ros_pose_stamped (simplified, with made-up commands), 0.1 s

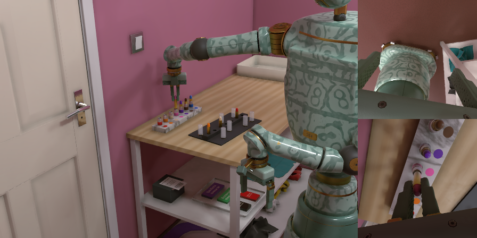R 211 -757 113, 0 1 -100, -83 55 0, 13. L 385 -5 17, 0 0 -100, 0 -100 0, 110. Base. Camera 1239 897 801, -49 -78 -38, -84 55 -4
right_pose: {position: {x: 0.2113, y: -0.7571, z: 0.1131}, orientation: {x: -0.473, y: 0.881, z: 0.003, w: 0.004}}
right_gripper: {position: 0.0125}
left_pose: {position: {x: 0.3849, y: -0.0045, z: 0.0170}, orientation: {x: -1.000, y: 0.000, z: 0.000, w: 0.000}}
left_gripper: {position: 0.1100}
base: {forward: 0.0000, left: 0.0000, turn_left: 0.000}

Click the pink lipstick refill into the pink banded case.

right_pose: {position: {x: 0.2117, y: -0.7574, z: 0.1075}, orientation: {x: -0.473, y: 0.881, z: 0.003, w: 0.004}}
right_gripper: {position: 0.0000}
left_pose: {position: {x: 0.3849, y: -0.0045, z: 0.0171}, orientation: {x: -1.000, y: 0.000, z: 0.000, w: 0.000}}
base: {forward: 0.0001, left: -0.0001, turn_left: 0.000}
